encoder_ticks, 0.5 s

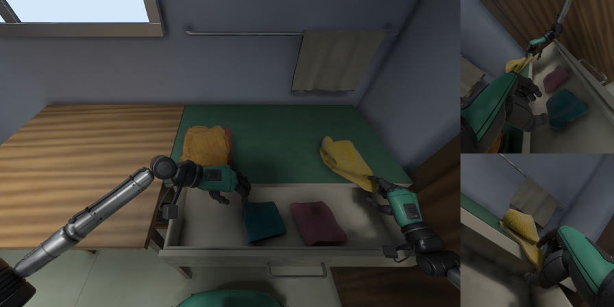R joints -29 51 4 91 41 33 10, 445 -454 776, 79 6 -61, 61 4 80, 38, tips 15 10 125, 15 83 126, 6 44 74, -9 40 66, -22 39 59. L joints 28 36 -43 111 80 -56 -48, 386 -13 821, 2 -34 -94, -7 94 -34, 34, tips 15 -22 125, 21 -71 126, 4 -71 125, -13 -72 122, -28 -74 109. Torso joints 247. Base. Head 0 41. Camera 136 0 1297, 67 0 -75, 0 -100 0
1715,2634,2096,3083,2513,2419,2166,38,15,10,125,15,83,126,6,44,74,-9,40,66,-22,39,59,2363,2462,1558,3307,2962,1411,1496,34,15,-22,125,21,-71,126,4,-71,125,-13,-72,122,-28,-74,109,247,0,0,2048,2047,2517

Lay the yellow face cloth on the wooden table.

1770,2634,2065,3056,2506,2410,2173,38,15,10,125,15,83,126,6,44,74,-9,40,66,-21,39,60,2363,2462,1558,3306,2962,1411,1496,34,15,-22,125,21,-71,125,4,-71,125,-13,-72,122,-28,-73,109,247,0,0,2048,2047,2518
